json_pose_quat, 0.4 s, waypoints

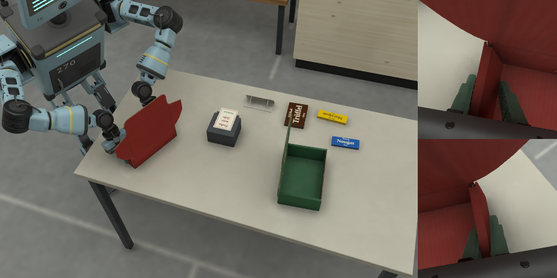R 575 -105 26, 45 2 -89, 4 -100 0, 9. L 565 116 31, 46 10 -88, 5 -100 -9, 35. Base. Camera 1632 -472 1445, -49 37 -78, 68 73 -7
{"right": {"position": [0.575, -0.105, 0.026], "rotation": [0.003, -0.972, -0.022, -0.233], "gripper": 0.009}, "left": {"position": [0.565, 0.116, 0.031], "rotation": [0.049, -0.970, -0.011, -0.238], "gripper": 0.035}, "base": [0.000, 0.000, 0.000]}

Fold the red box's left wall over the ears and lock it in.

{"right": {"position": [0.575, -0.104, 0.023], "rotation": [0.005, -0.969, -0.024, -0.245], "gripper": 0.000}, "left": {"position": [0.566, 0.119, 0.030], "rotation": [0.038, -0.971, -0.020, -0.237], "gripper": 0.021}}
